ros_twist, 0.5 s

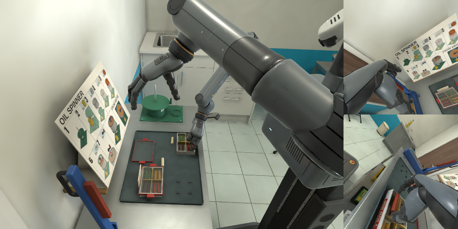R 312 -368 55, 34 -4 -94, 33 94 8, 33, tips 17 11 124, 26 78 125, 6 44 73, -13 40 65. L 534 -75 538, 0 0 -100, -100 0 0, 96, tips 17 13 122, 29 -106 123, 6 -107 125, -18 -107 121. Camera 592 439 859, -16 -79 -59, -98 18 3

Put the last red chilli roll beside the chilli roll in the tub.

right_twist: {linear: {x: -0.003, y: 0.005, z: -0.007}, angular: {x: 0.00, y: 0.00, z: 0.13}}
right_gripper: {position: 0.032}
right_thumb: {thumb_x: 0.000, thumb_y: 0.000, thumb_z: 0.000}
right_index: {index_x: 0.000, index_y: 0.000, index_z: 0.000}
right_middle: {middle_x: 0.000, middle_y: 0.000, middle_z: 0.000}
right_ring: {ring_x: 0.000, ring_y: 0.000, ring_z: 0.000}
left_twist: {linear: {x: 0.000, y: 0.000, z: 0.000}, angular: {x: 0.00, y: 0.00, z: 0.00}}
left_gripper: {position: 0.096}
left_thumb: {thumb_x: 0.000, thumb_y: 0.000, thumb_z: 0.000}
left_index: {index_x: 0.000, index_y: 0.000, index_z: 0.000}
left_middle: {middle_x: 0.000, middle_y: 0.000, middle_z: 0.000}
left_ring: {ring_x: 0.000, ring_y: 0.000, ring_z: 0.000}
